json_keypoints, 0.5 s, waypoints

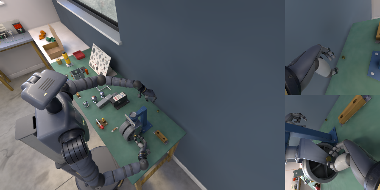R 425 -151 79, -17 98 0, 84 15 -52, 26, tips 15 27 125, 24 68 126, 7 67 126, -10 40 66, -22 39 59. L 686 64 167, 3 -2 -100, -85 52 -3, 32, tips 15 -23 124, 24 -70 125, 6 -70 125, -10 -40 66, -21 -39 60. Base. Camera 235 -603 1178, 32 57 -76, 86 -50 -2
{"right": {"points": [445.7, -269.3, 79.3, 405.6, -154.5, 91.1, 444.1, -147.7, 67.4], "thumb": [15.2, 26.6, 124.6], "index": [23.7, 67.6, 125.6], "middle": [6.6, 67.2, 125.7], "ring": [-9.9, 40.3, 66.0], "little": [-21.7, 39.3, 59.3]}, "left": {"points": [682.1, 65.8, 287.2, 663.4, 77.6, 166.4, 708.2, 50.5, 168.2], "thumb": [15.1, -23.0, 124.3], "index": [23.7, -70.4, 125.4], "middle": [6.3, -70.3, 125.1], "ring": [-9.9, -40.2, 66.1], "little": [-21.3, -38.9, 59.9]}, "base": [0.0, 0.0, 0.000]}

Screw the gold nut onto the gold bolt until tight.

{"right": {"points": [445.5, -269.3, 79.5, 405.1, -154.6, 91.4, 444.0, -147.7, 67.5], "thumb": [15.3, 26.4, 124.8], "index": [23.2, 67.4, 125.5], "middle": [6.7, 67.1, 125.7], "ring": [-9.9, 40.7, 65.3], "little": [-21.5, 39.2, 59.1]}, "left": {"points": [714.5, 46.1, 285.9, 710.3, 75.2, 166.6, 751.8, 42.8, 168.9], "thumb": [15.2, -23.1, 124.3], "index": [23.6, -70.6, 125.4], "middle": [6.3, -70.4, 125.2], "ring": [-10.0, -39.7, 66.1], "little": [-21.0, -38.8, 60.2]}}
